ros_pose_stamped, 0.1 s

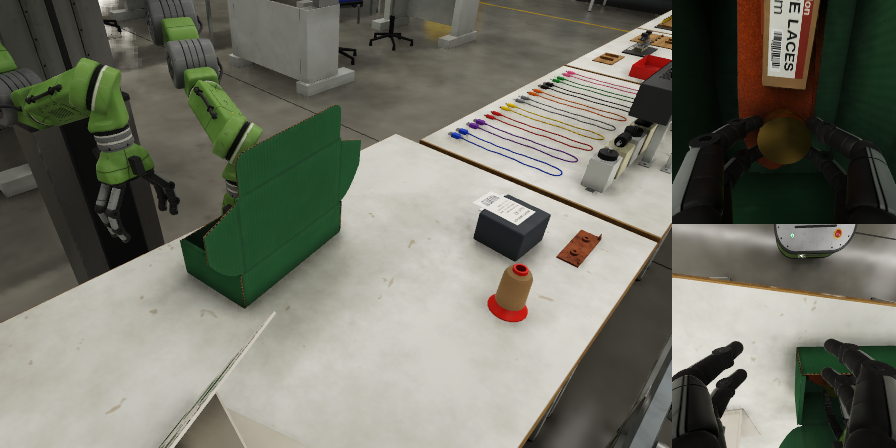R 436 -182 126, 17 0 -99, 0 100 0, 90, tips 18 -53 147, 18 53 147, -18 53 147, -18 -54 147. L 587 -61 40, 0 0 -100, 100 -1 0, 47, tips 19 32 147, 18 -31 147, -18 -29 147, -18 30 147. Base. Camera 1147 -562 663, -46 66 -60, 81 59 3
right_pose: {position: {x: 0.4363, y: -0.1821, z: 0.1262}, orientation: {x: 0.000, y: 0.996, z: -0.002, w: 0.085}}
right_gripper: {position: 0.0899}
right_thumb: {thumb_x: 0.0183, thumb_y: -0.0530, thumb_z: 0.1466}
right_index: {index_x: 0.0184, index_y: 0.0529, index_z: 0.1467}
right_middle: {middle_x: -0.0184, middle_y: 0.0528, middle_z: 0.1466}
right_ring: {ring_x: -0.0184, ring_y: -0.0535, ring_z: 0.1470}
left_pose: {position: {x: 0.5875, y: -0.0605, z: 0.0401}, orientation: {x: -0.711, y: -0.704, z: -0.001, w: 0.001}}
left_gripper: {position: 0.0471}
left_thumb: {thumb_x: 0.0191, thumb_y: 0.0317, thumb_z: 0.1468}
left_index: {index_x: 0.0184, index_y: -0.0314, index_z: 0.1469}
left_middle: {middle_x: -0.0184, middle_y: -0.0290, middle_z: 0.1467}
left_ring: {ring_x: -0.0184, ring_y: 0.0300, ring_z: 0.1468}
base: {forward: 0.0000, left: 0.0000, turn_left: 0.000}

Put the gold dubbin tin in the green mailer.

right_pose: {position: {x: 0.4363, y: -0.1823, z: 0.1263}, orientation: {x: 0.000, y: 0.996, z: -0.002, w: 0.085}}
right_gripper: {position: 0.0907}
right_thumb: {thumb_x: 0.0183, thumb_y: -0.0533, thumb_z: 0.1468}
right_index: {index_x: 0.0184, index_y: 0.0525, index_z: 0.1467}
right_middle: {middle_x: -0.0184, middle_y: 0.0531, middle_z: 0.1466}
right_ring: {ring_x: -0.0184, ring_y: -0.0533, ring_z: 0.1470}
left_pose: {position: {x: 0.5875, y: -0.0605, z: 0.0403}, orientation: {x: -0.711, y: -0.704, z: -0.001, w: 0.001}}
left_gripper: {position: 0.0493}
left_thumb: {thumb_x: 0.0191, thumb_y: 0.0337, thumb_z: 0.1468}
left_index: {index_x: 0.0184, index_y: -0.0328, index_z: 0.1469}
left_middle: {middle_x: -0.0184, middle_y: -0.0309, middle_z: 0.1467}
left_ring: {ring_x: -0.0184, ring_y: 0.0314, ring_z: 0.1468}
base: {forward: 0.0001, left: 0.0001, turn_left: 0.000}
